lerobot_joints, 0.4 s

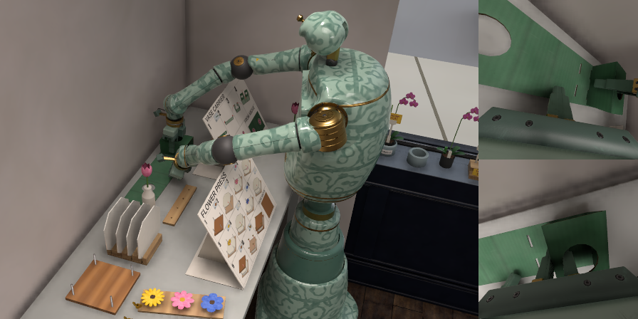R joints 82 9 -122 39 126 -67 60, 598 -169 34, 7 -1 -100, -22 -98 -1, 16. L joints 76 4 -121 57 80 -15 73, 575 -46 18, 42 -52 -75, -14 -85 51, 0. Torso joints 428. Base. Camera 188 1600 1303, 6 -81 -59, -99 -11 4
{"right_j1.pos": 82.4, "right_j2.pos": 8.6, "right_j3.pos": -122.3, "right_j4.pos": 38.8, "right_j5.pos": 126.5, "right_j6.pos": -67.0, "right_j7.pos": 60.2, "right_grip.pos": 15, "left_j1.pos": 76.1, "left_j2.pos": 4.2, "left_j3.pos": -120.9, "left_j4.pos": 56.7, "left_j5.pos": 80.2, "left_j6.pos": -15.1, "left_j7.pos": 73.5, "left_grip.pos": 0, "t1.pos": 428.5, "forward.pos": 0.0, "left.pos": 0.0, "turn_left.pos": 0.0}

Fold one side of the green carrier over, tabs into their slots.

{"right_j1.pos": 80.6, "right_j2.pos": 7.1, "right_j3.pos": -121.4, "right_j4.pos": 34.5, "right_j5.pos": 127.2, "right_j6.pos": -67.9, "right_j7.pos": 58.1, "right_grip.pos": 12, "left_j1.pos": 75.3, "left_j2.pos": 3.3, "left_j3.pos": -121.3, "left_j4.pos": 54.7, "left_j5.pos": 83.8, "left_j6.pos": -15.2, "left_j7.pos": 70.0, "left_grip.pos": 0, "t1.pos": 427.9, "forward.pos": 0.0, "left.pos": -0.1, "turn_left.pos": 0.0}
